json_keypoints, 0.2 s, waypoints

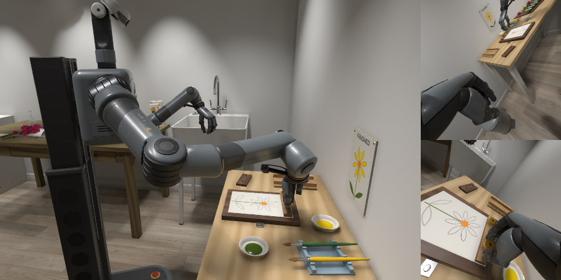R 596 -334 59, 0 4 -100, 54 84 3, 20, tips 16 28 123, 25 64 124, 6 64 124, -14 43 57. L 491 362 140, 0 -1 -100, -64 77 -1, 14, tips 16 -31 124, 25 -62 125, 6 -62 125, -14 -62 121. Base. Camera 176 -990 487, 23 93 -28, 97 -24 -2
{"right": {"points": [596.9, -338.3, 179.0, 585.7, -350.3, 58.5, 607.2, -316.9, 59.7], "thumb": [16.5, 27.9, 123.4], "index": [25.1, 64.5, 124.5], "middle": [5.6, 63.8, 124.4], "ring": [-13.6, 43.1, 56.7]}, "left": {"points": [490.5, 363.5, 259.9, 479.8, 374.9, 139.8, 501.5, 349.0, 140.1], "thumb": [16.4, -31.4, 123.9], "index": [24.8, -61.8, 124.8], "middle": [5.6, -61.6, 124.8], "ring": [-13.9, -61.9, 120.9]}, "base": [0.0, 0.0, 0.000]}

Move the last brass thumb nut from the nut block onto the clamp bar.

{"right": {"points": [596.7, -338.2, 173.0, 589.3, -344.3, 52.7, 603.3, -322.7, 53.5], "thumb": [17.5, 40.9, 120.3], "index": [25.1, 58.6, 123.0], "middle": [5.6, 57.0, 121.7], "ring": [-13.5, 43.2, 56.7]}, "left": {"points": [490.4, 363.3, 259.9, 479.6, 374.8, 139.7, 501.4, 348.8, 140.1], "thumb": [16.4, -31.5, 123.9], "index": [24.4, -61.8, 124.8], "middle": [5.6, -61.5, 124.8], "ring": [-14.3, -62.5, 120.8]}, "base": [0.0, 0.0, -0.001]}
